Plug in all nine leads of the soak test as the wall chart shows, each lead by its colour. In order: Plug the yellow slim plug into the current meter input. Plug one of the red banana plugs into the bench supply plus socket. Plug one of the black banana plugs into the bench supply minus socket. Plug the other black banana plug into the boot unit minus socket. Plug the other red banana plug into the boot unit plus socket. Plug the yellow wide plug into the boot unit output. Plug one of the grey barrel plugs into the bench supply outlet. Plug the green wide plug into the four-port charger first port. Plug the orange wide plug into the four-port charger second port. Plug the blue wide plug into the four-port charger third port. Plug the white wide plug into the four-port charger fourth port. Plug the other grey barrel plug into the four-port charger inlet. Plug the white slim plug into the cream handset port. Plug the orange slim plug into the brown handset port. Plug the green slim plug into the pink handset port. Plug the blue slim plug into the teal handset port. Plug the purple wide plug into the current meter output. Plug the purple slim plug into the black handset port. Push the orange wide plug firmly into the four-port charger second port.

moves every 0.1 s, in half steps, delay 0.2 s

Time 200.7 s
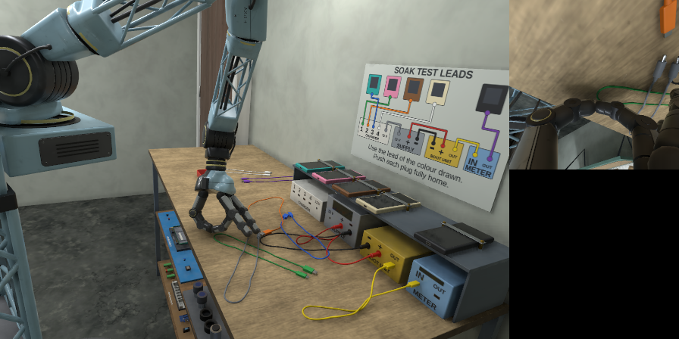C519 R478620457500593463592486464000t500491659i530625657m500510662r470624658e494454430

R450496544500510500500i500496504r500498501e503508538
R454498552500512502500i500495504m500494497r500498502e503512542
R457500559500512502500i500493506m500495497r500497503e502514544
R463500563500514500500i500495504r500494505e504518545
R467500566500516500500i500494504r500496503
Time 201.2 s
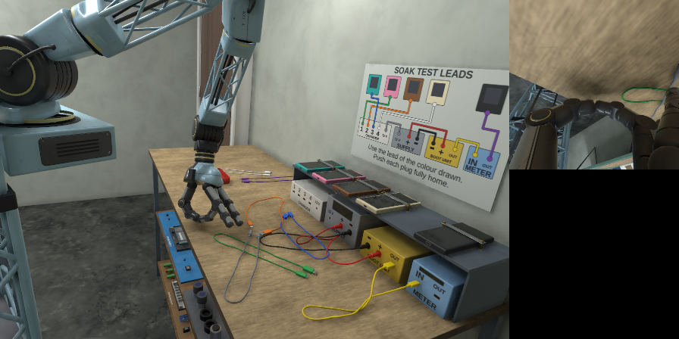C519 R465618469496593463588486455000t500490658i530618662m500509661r470621660e494455441

R469500566500516502500t500501499i500496502r500497502
R469502566500516502500i500496502r500497502e503520540
R468502568502516500500i500498502m500496498r500496503e503520538
R469500566502516500500r500495503e501520538
R469500566500516500500m500497498e499518542
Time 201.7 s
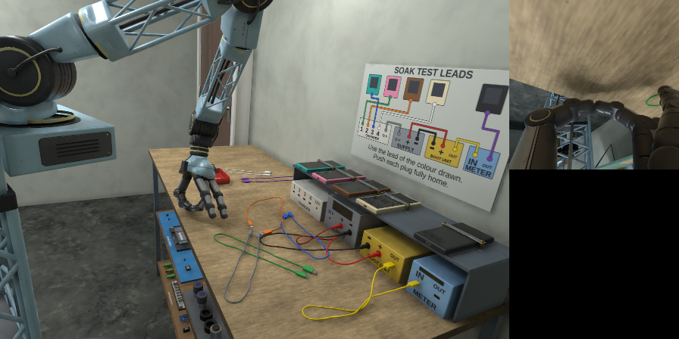C519 R457618485491593464582486444000t500490658i530612666m500509661r470615665e494459450

R471502566500516500500t500501499e499520542
R470502568502514500500e496520544
R471502566502512502500i500500499e497518542
R473502562500510502500t500501499e495518542
R475502558500508500500i500499500e495518538
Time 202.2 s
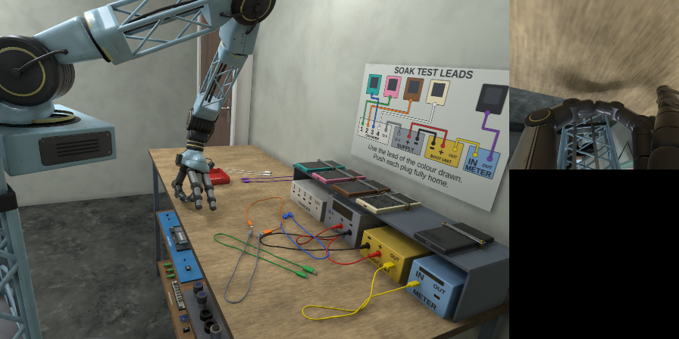C519 R448619504486593466572486433000t500490658i530611668m500509661r470611667e493465464

R478500546i500500501
R483500535502504500500t500501499i500500501
R490500519m500498498
R497500508i500501499
Rt500500499
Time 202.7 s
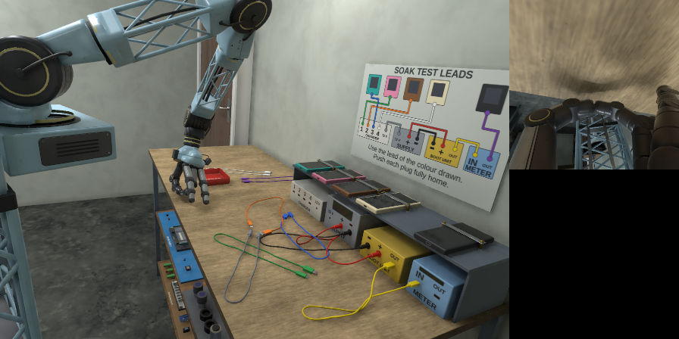C519 R443619515485593466569486429000t500489658i530611668m500509660r470611667e492468472

hold
Ri500499500
hold
R500498500
R502480498t500496500i500504498m500503499r500503498
R505464492t500488501i500510493m500512500r500509494e496474478
R509458485500508500500t500483502i500513490m500517501r500511492e499470462
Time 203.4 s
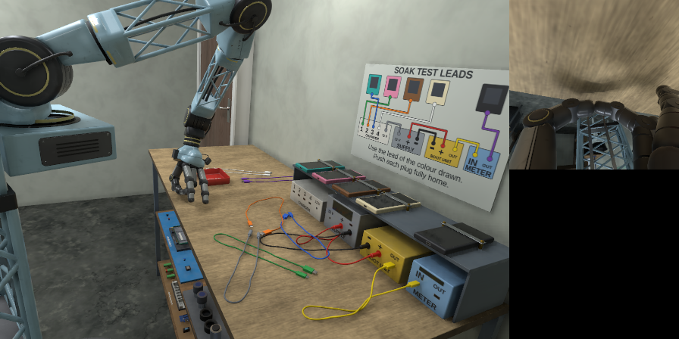C519 R443619515484593467569486429000t500489657i530610668m500509660r470611667e492468472

R514464477500518500500t500486501m500514501r500510492e502470452
R521470468500530502500t500492500m500507500e505470438
R525476460500540502500m500502500e497456438
R528482454502550502500t500499500e478436452
R528488454502554502500r500501499e462422471
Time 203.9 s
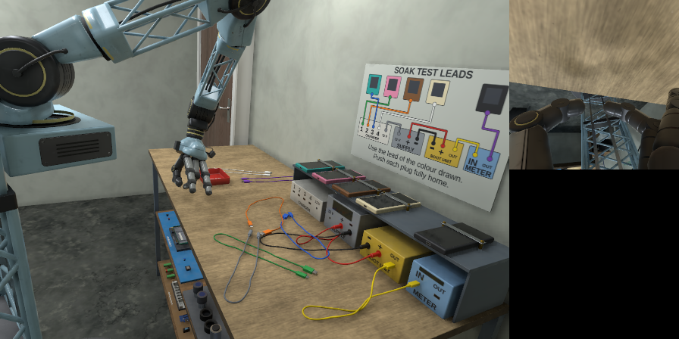C519 R446610511481593469560486421029t500473658i530624658m500526660r470623658e491459461

R528492456502558500500t500501500m500499500e460428479
R527494460502558500500e463440483
R525496462502558500500e465450485
R523498464502558500500t500501500e469458487
R521498464502558500500e473464486
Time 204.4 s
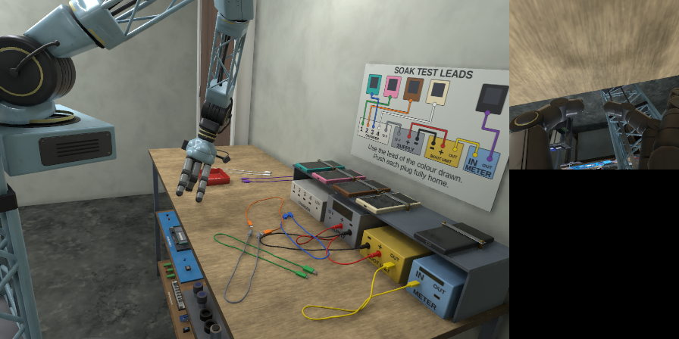C519 R453607499467593486510488401029t500472658i530624657m500525660r470625657e481440452

R523498464502556500500e479470482
R523500466502556500500e484476481
R521500468502558498500e490482469
R521498468502558498500e495484459
R519500465502558498500e500490446
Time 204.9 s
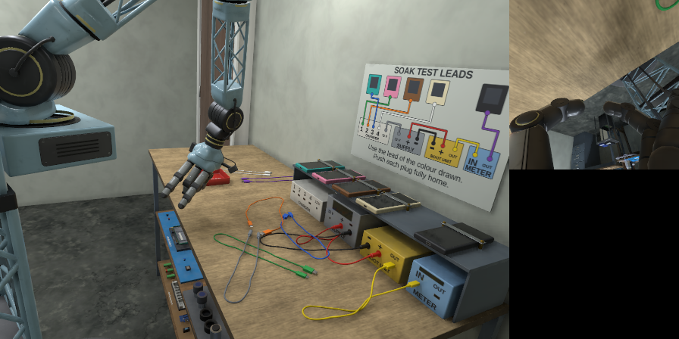C519 R458606491464593504463490407029t500473658i530624657m500525660r470625657e477433449

R521500466502556498500e503494438
R521500468502556498500e503496432
R521498466502558498500e504498426
R521500466502558498500e502502420
R521500464500558498500e503506410
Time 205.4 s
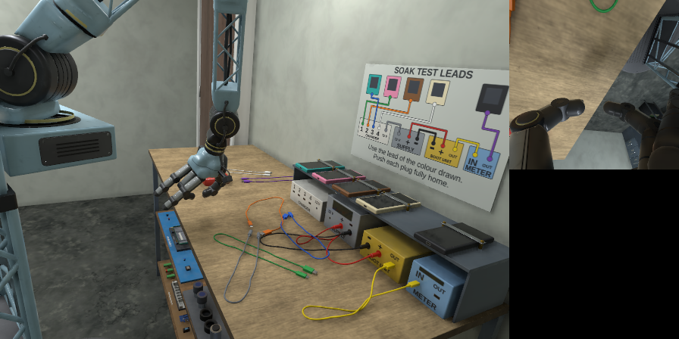C519 R465606482474594524418492443029t500473658i530624657m500525660r470625657e477430431

R521500464500558496500e504512402
R523500464502556496500e503518392
R523502462502554498500e501526386
R525504462502554498500e498534379
R525504458500554498500e494540377
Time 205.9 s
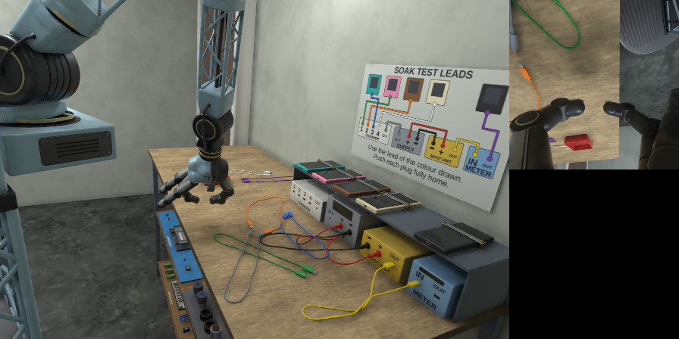C519 R471606473492594533400494492029t500473658i530624657m500525660r470625657e477434407

R528510456500550496500e494552373
R528516456500546496500e494564371
R523526464500534498500e500580382
R516536473500522498500e506588398
R509550487500512498500e518594425
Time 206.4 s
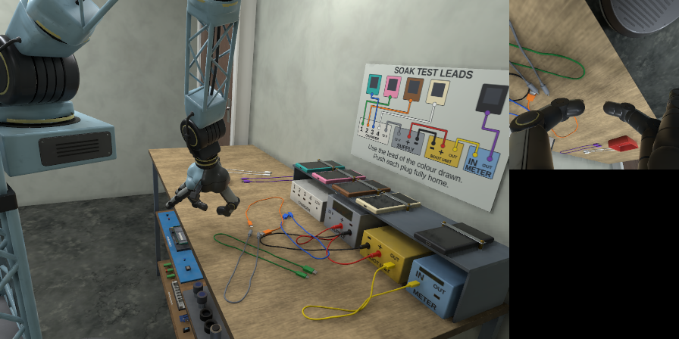C519 R478609463508594533406496534029t500473658i530624657m500525660r470625657e476443382

R502560496e526596450
R498556500e523588460
R498542500e515568469
R500524498e507540483
R500510500e502516494
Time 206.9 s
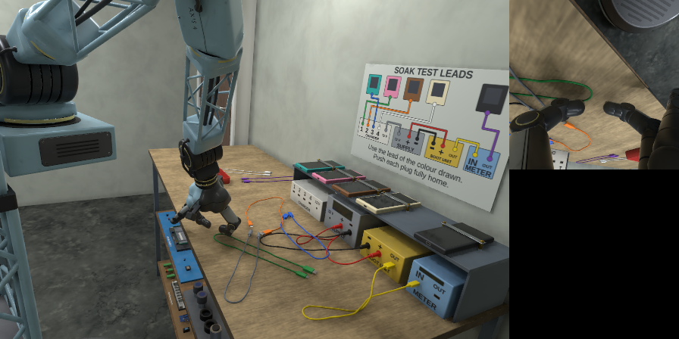C519 R480621459512594532410496543029t500473658i530624657m500525660r470625657e481467364

Rt500500501e502506498
hold
hold
Rt500499502
Rm500499500
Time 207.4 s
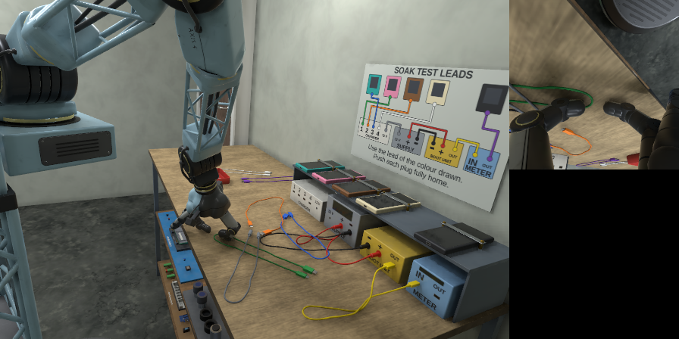C519 R481624459512594532410497544028t500474657i530624657m500525660r470625657e482471362

hold
hold
Rt500499503m500500501
Rt500498503
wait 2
R498504502t500501501m500497500
Rt500504501m500495500
R496506502m500495500
Rm500495500
Rt500503501m500495500
Rm500495500
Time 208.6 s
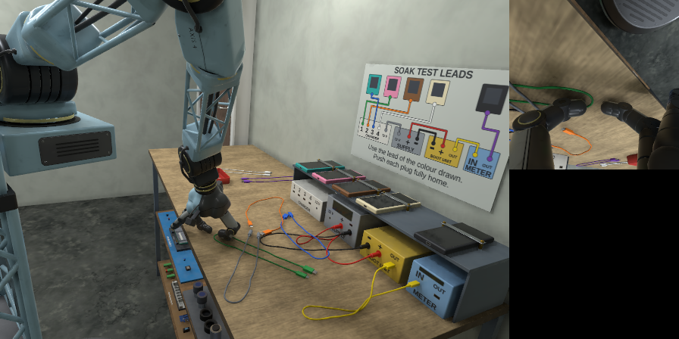C519 R481624459513594532410497544020t500477657i530624657m500520660r470625657e482471362

R498504504t500503501m500495500
Rt500503501m500495500
Rt500503501m500495500
R498504502t500503501m500495500
Rt500503501m500495500
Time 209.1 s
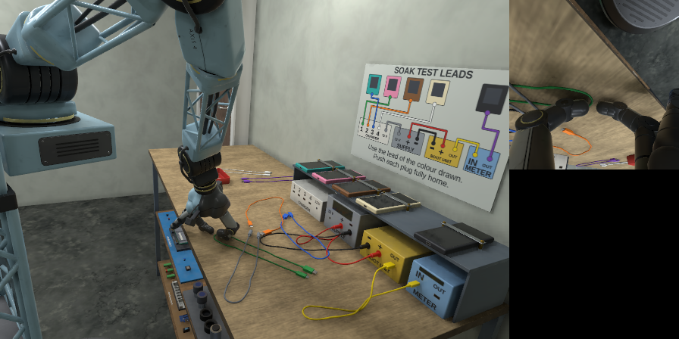C519 R480624459513594532410497544009t500480657i530624657m500513660r470625657e482471362

Rt500504501
Rt500504501
Rt500504501
Rt500504501m500498500
Rt500504501m500496500
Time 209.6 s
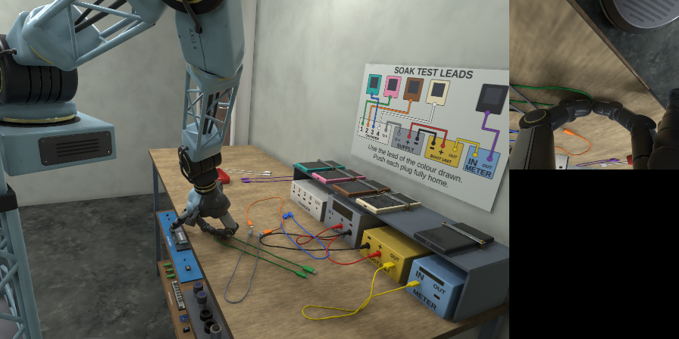C519 R480624459512594532410497544000t500485657i530624657m500507660r470625657e482471362

Rt500504501
Rt500501501
R496500504t500502499i500499501m500496498r500499501
R494496504t500504498i500495504m500492496r500494505
R492488505t500506496i500493506m500489493r500493506
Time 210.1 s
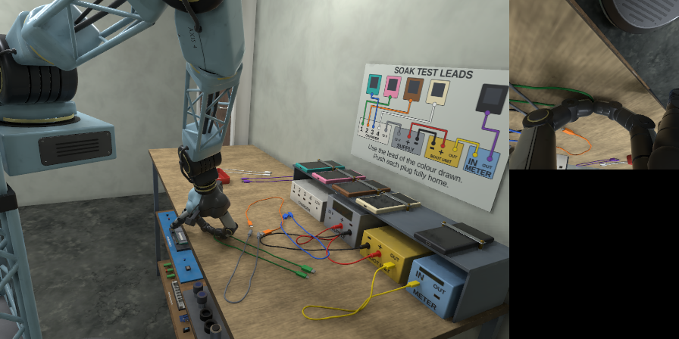C519 R480624459512594532410497544000t500488658i530624657m500506661r470625657e482471362

R490482505t500505497i500492506m500491494r500492506
R489480507t500504498i500492506m500494496r500492506
R489484507t500503498i500492506m500495497r500492506
R492490505i500492505r500492505
R496496502i500492505r500492505
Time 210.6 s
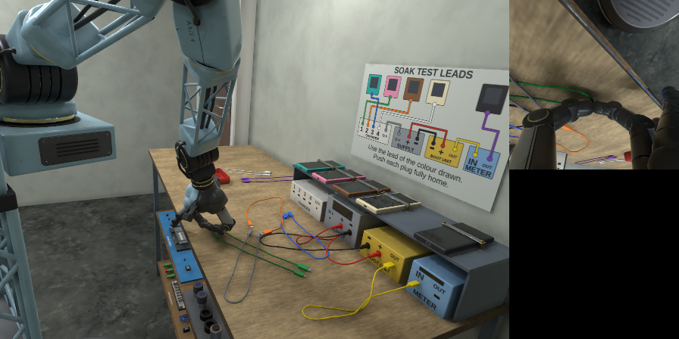C519 R478621460512594532410497544000t500488658i530615664m500506661r470615664e481469362

Rr500492505
Ri500495503
hold
hold
R491500507
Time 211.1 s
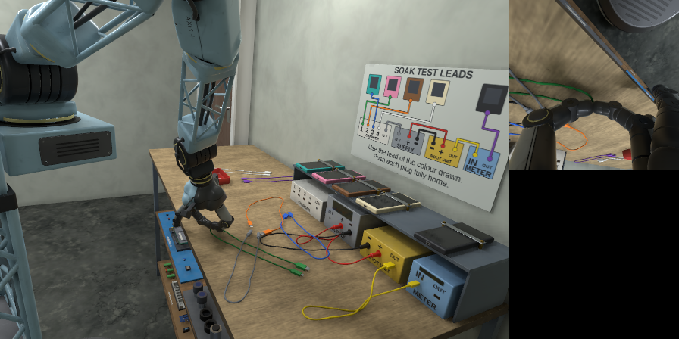C519 R477619461512594532410497544000t500488658i530605671m500506661r470604672e481468363

R483500517498500502500
R474498524496500502500
R471498532494500504500e523524518
R465498539494498505500e528536526
R462500547491498507500e540526551
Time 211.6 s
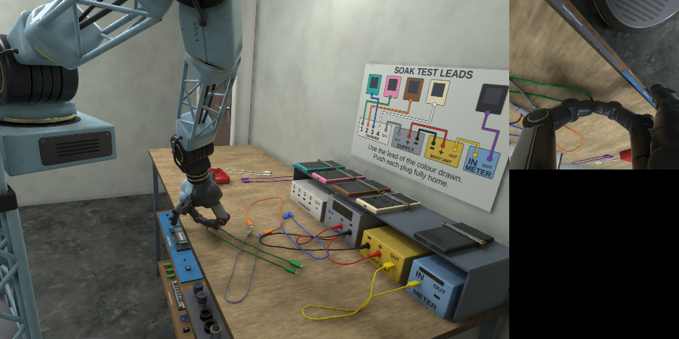C519 R473619464511595530410497544000t500488658i530603672m500506661r470603673e483469365

R462500553489500507500e548512580
R461500557487500507500e550504598
R463498559487500507500i500499500m500494496e546504604
R465498561487498507500t500504498i500497501m500493496r500497501
R467500562490498505500t500503498i500496502m500494496r500496502
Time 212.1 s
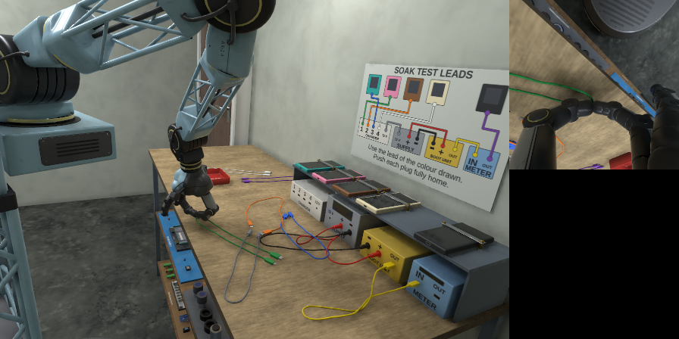C519 R462619479505598521410495544000t500488658i530602673m500506661r470603673e495475385

R469500562492500503500m500495497
R469500562496500504500i500500501r500501500
R469500562i500502499m500494496
R471500562i500501499m500495497r500501499
R473500564i500501499
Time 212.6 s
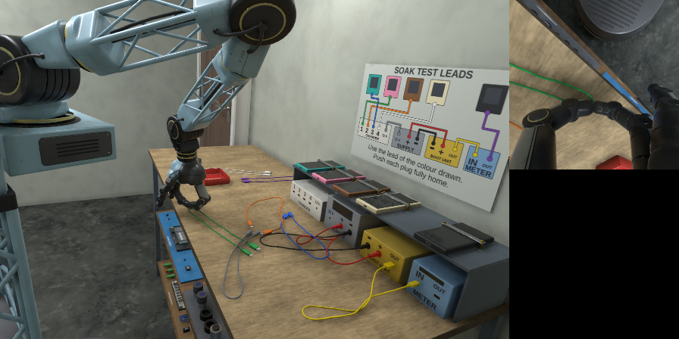C519 R455619493501599515410495543000t500488658i530600674m500506661r470600674e502477405

R473500564r500501499
R471500562i500502499
R473500556m500494496
R478500552m500495497
R480500543r500501500
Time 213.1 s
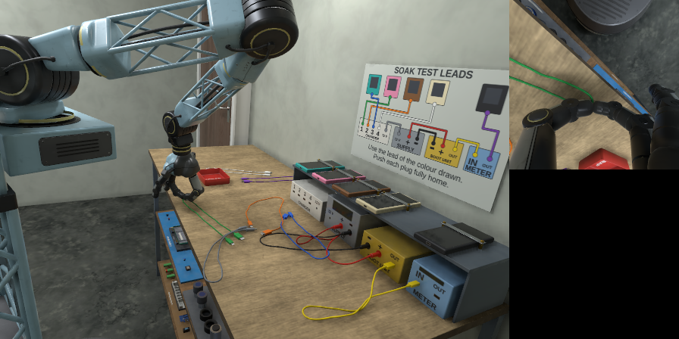C519 R447619509501599515410495543000t500488658i530602673m500506661r470601673e505483424

R485500533e501514534
R493498517e501510516
R497498508e500506506
hold
hold
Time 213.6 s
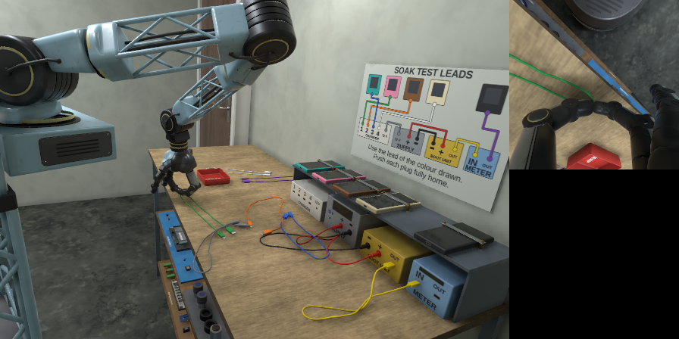C519 R443619518501599515410495543000t500488658i530602673m500506661r470602673e506486436

hold
R500508500t500502498i500503499m500496497r500502498
R500516500t500497499i500511493m500503498r500511493
R500518500t500492501i500516489m500511499r500518488
R498516498t500491500i500516489m500514500r500519487
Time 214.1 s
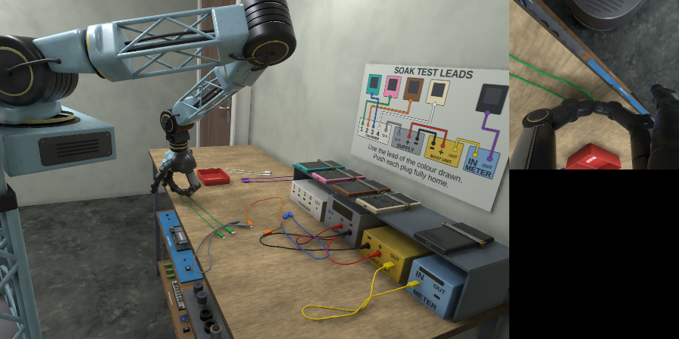C519 R443620518501599515410494543000t500487658i530605672m500506661r470603672e506487436

R498510498i500512491
R500504500t500496500i500507494r500506495
hold
R500496500
R502478500
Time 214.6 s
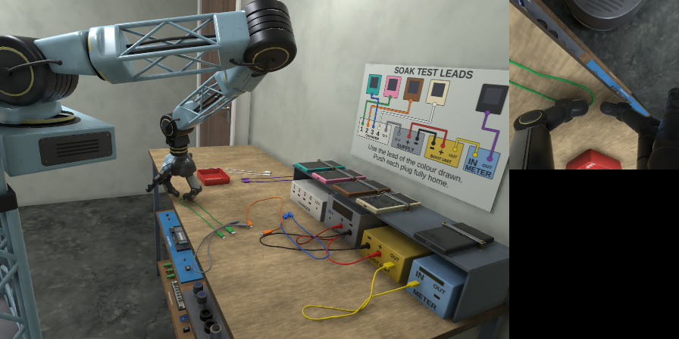C519 R443623518501599515410494543018t500478658i530624658m500520660r470625657e507490436

R506460500
R512452497500496500500
R520456496500490500500
R524466496500478500500e486452473
R526476496500466500500e488458475
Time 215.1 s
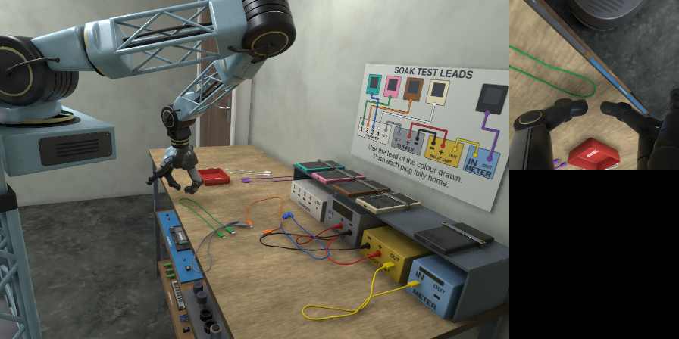C519 R446614518501599515409495540019t500478658i530625657m500520660r470625657e504479433

R528482496500454500500e488460475
R531484494502448500500
R531486494502446500500
R529488492502444500500e476444498
R525492492502444500500e478448504
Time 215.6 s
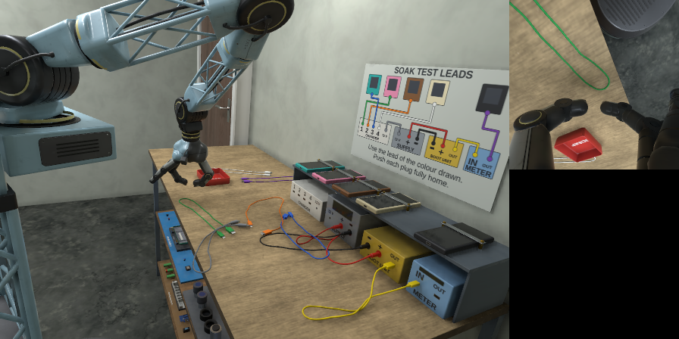C519 R453609516495599515400495500019t500478658i530625657m500520660r470625657e501469426

R525492494502446500500
R523494490502446502500
R523494490502446502500
R519496489502446502500e509524467
R519496489502444502500e511530467
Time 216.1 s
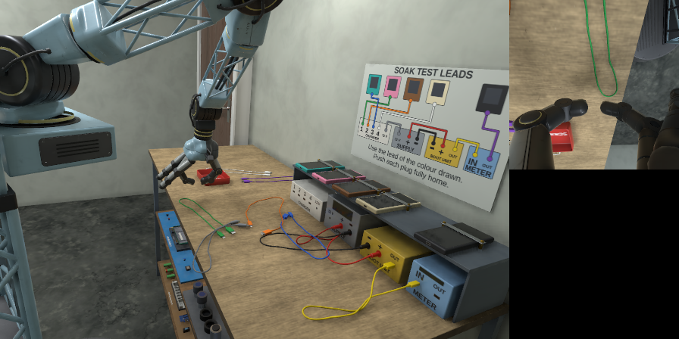C519 R459607514488598513410494456019t500478658i530625657m500520660r470625657e498462425

R519496487502440502500e512532471
R519498488502440502500e512532477
R519498489502440502500e510530481
R519498487500442502500e509530487
R517498487500442500500e509526491
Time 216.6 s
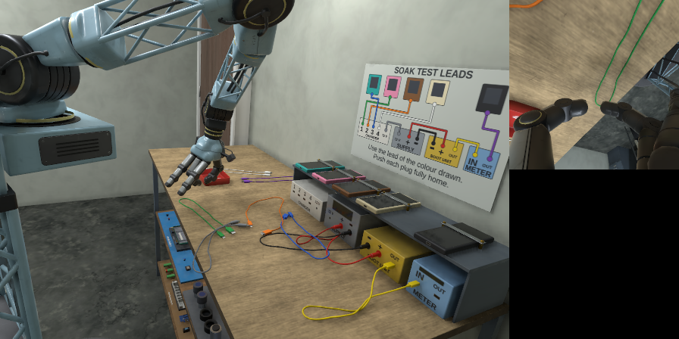C519 R463606511481598506445494417019t500478658i530625657m500520660r470625657e501469417

R515498487500440502500
R517500487500440502500
R515500487500442502500
R515498489500442502500
R515498489500442502500
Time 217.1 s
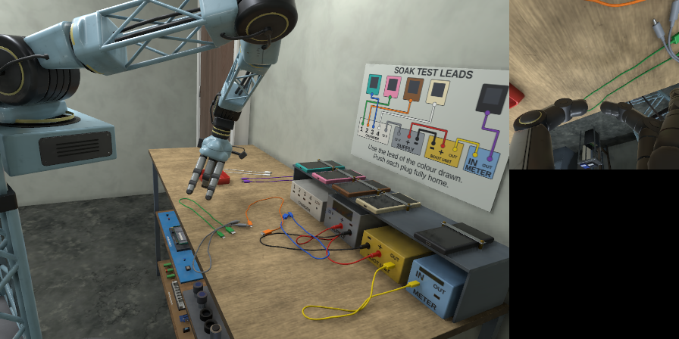C519 R468605507478598496496495400019t500478658i530625657m500520660r470625657e503476414

R515500487500440502500e505516508
R515500487498440502500e505514512
R513500487498442502500e505512512
R513500487498442502500
R513500487498442502500
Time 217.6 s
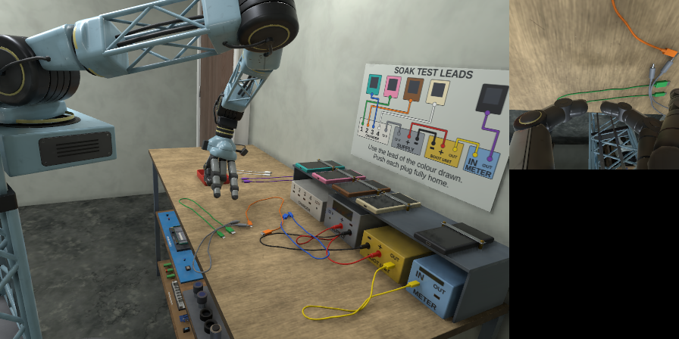C519 R472605504483597483553495415019t500478658i530625657m500520660r470625657e504481416

R513500487498442500500
R513500487498440500500
R513498485498440500500e499498510
R513500485498442502500
R513500485498442502500
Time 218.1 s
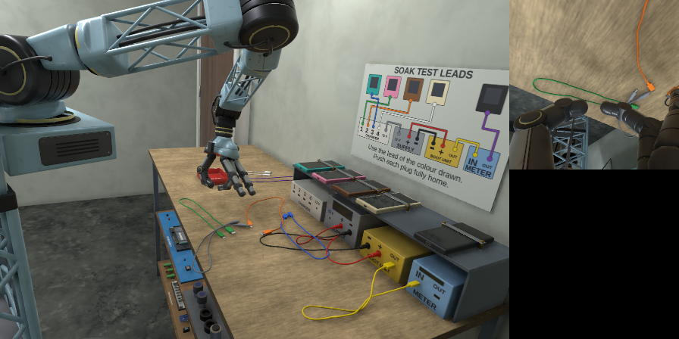C519 R476605500492597476587495451019t500478658i530625657m500520660r470625657e505480419

R513500487498442500500
R511500487498442498500e498492502
R511502485496442500500
R511500483496440500500
R511500485498440500500
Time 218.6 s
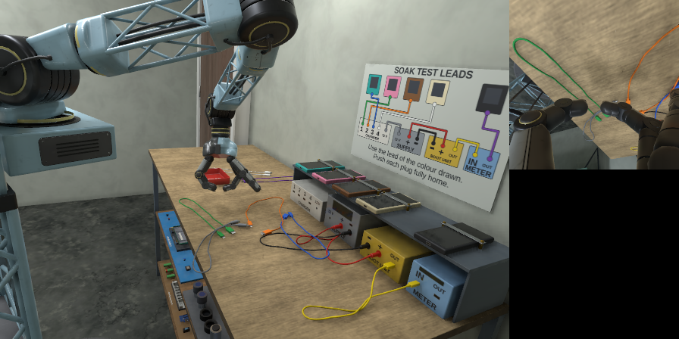C519 R480605496507596473600495508019t500478658i530625657m500520660r470625657e504478420

R511500485498442498500e495486488
R511502483498442498500e495488482
R512502481498442498500e491482481
R510500481498442498500e492480473
R510500481500442500500
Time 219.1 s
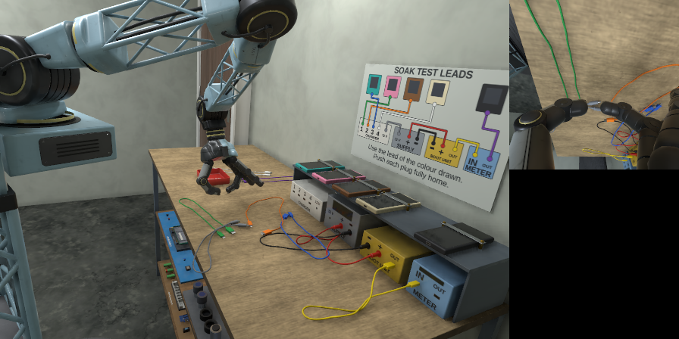C519 R483606492520596478584495554019t500478658i530625657m500520660r470625657e503475418

R512502481500442500500
R512504481498442498500e486476469
R510502479498442498500e485480461
R510502477500442498500e482480452
R510504475500440498500e480476448
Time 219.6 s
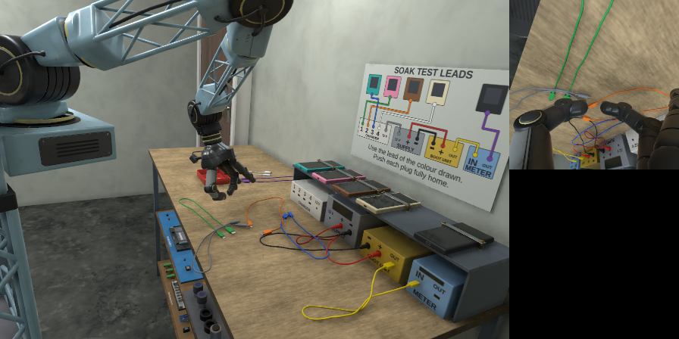C519 R487606487530595492539496592019t500478658i530625657m500520660r470625657e499468409

R510504475500440498500e478476446
R510504475502442498500e474474444
R509504469502442498500e471472441
R511504467502442498500e464460455
R511506467502446498500e461438485
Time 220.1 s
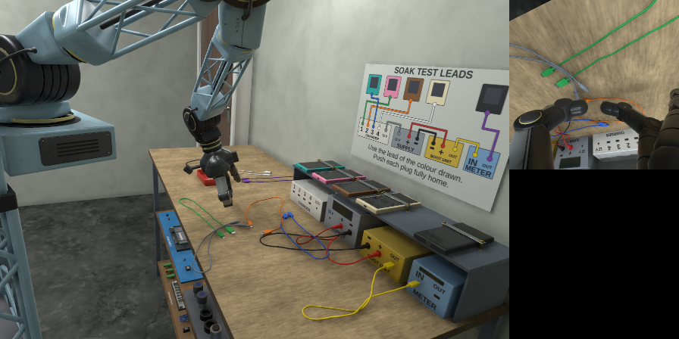C519 R489607481532595508490495599019t500478658i530625657m500520660r470625657e495463398

R509506467500452498500e463430509
R506506470500462500500e471442516
R504504476500476500500e479458516
R503502486502488500500e487472517
Re495484516
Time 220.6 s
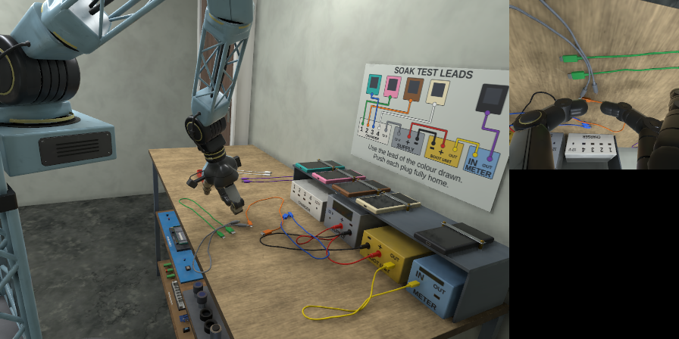C519 R491609473527594521449495586019t500478658i530625657m500520660r470625657e486450394

hold
hold
hold
hold
hold
hold
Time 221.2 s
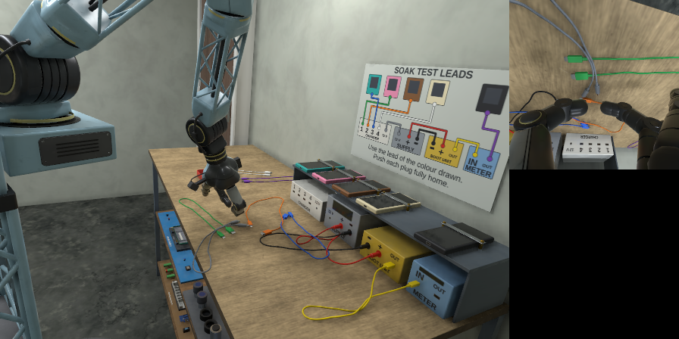C519 R491609472526594523447495584019t500478658i530625657m500520660r470625657e484446397

hold
R510508501500508500500e507502517
R520518502500518502500e514508529
R524522506500528502500
R524522504500534500500
R522520504500536500500
R522522504500534500500e524540504
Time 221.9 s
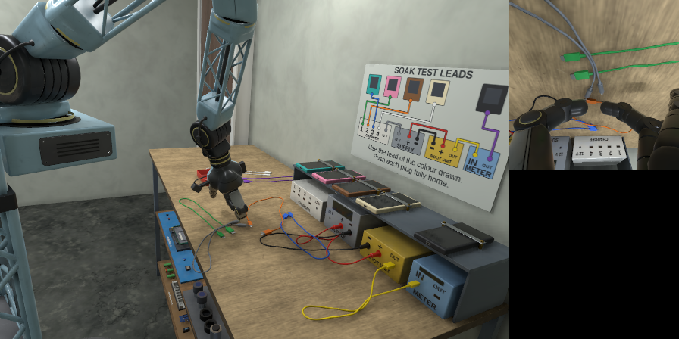C519 R495613473528594519460494591019t500478658i530625657m500520660r470625657e487448401

R520524506500530498500
R514526501500524498500
R510528501500514500500
R504530500500506500500
R502526500
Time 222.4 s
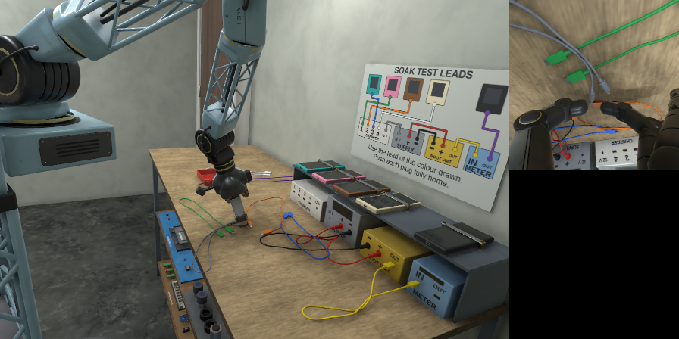C519 R500619473533594511486494599019t500478658i530625657m500520660r470625657e493458402

R500518500e511528491
R500510502e507518491
Re504510496
hold
hold
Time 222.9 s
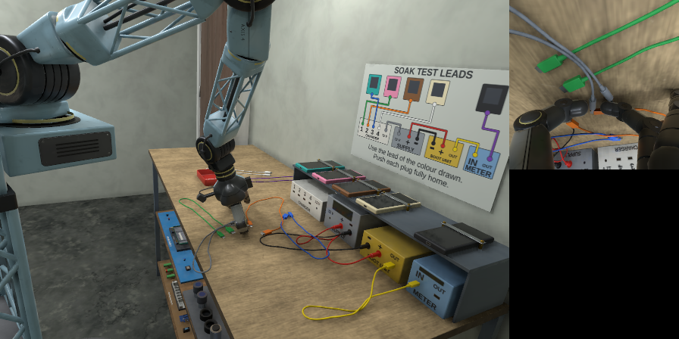C519 R501624473533594510487494599018t500478657i530625657m500520660r470625657e496464402

hold
Rt500499502
hold
hold
hold
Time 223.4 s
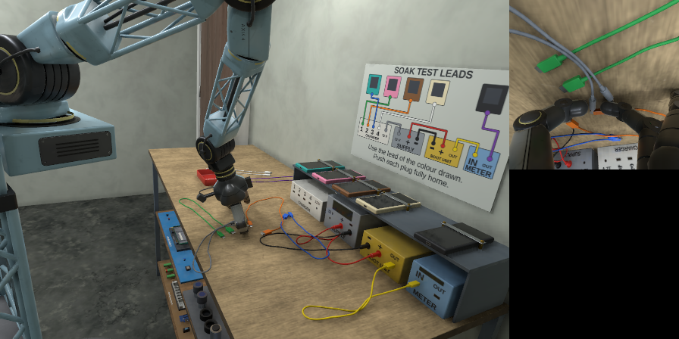C519 R501624473533594510487494599019t500478657i530625657m500520660r470625657e496464402

R500504500t500503501m500497500
Rt500504501m500495500
R500504500t500504501m500495500
Rt500503501m500495500
Rt500503501m500495500
Rt500503501m500495500
Rt500503501m500495500
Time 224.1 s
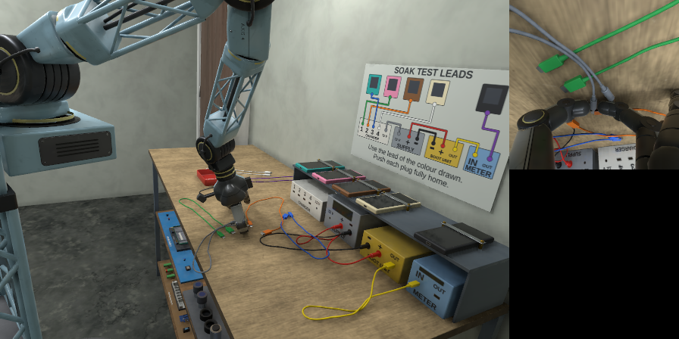C519 R501624473533594510487494599009t500482657i530625657m500515660r470625657e496464402

Rt500499500m500498499
Rt500502498i500495504m500494496r500497502
Rt500504497i500493506m500490494r500493506
Rt500506497i500492506m500490494r500493506
R498502500t500507497i500492506m500489494r500492506
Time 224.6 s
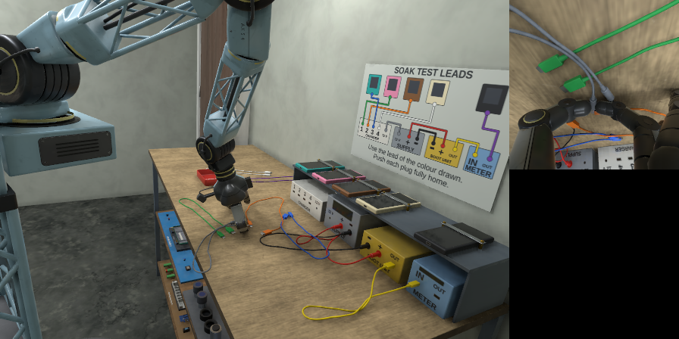C519 R501624473533594510487494599004t500483657i530624658m500511660r470624658e496464402

R498498500i500492506r500492506
R496494500i500492506r500492506
R492486499i500492506r500492505
R490480499i500492505r500492505
R492472499t500505498i500492505m500491495r500493504
